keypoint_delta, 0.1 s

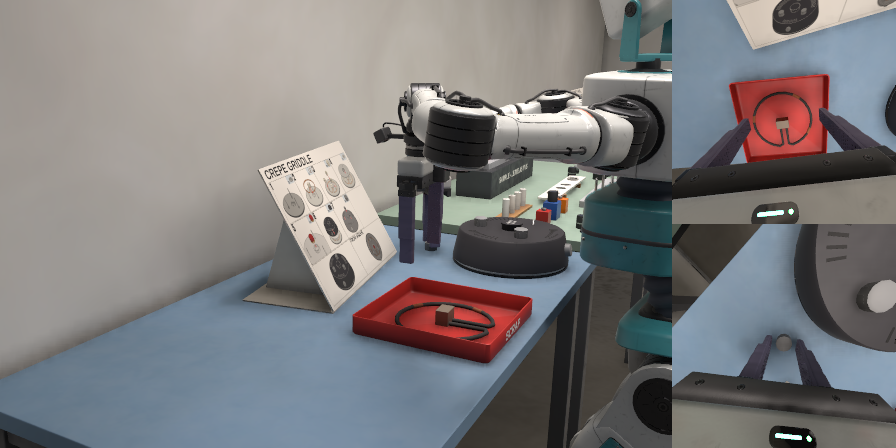R 232 475 1708, 0 100 0, 18 0 -98, 45. L 154 364 1261, 0 100 0, 45 0 89, 128. Base. Camera 502, 0 25 97, 100 0 0

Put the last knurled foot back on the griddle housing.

R500509500507501461492501539 L500500500 B500500500
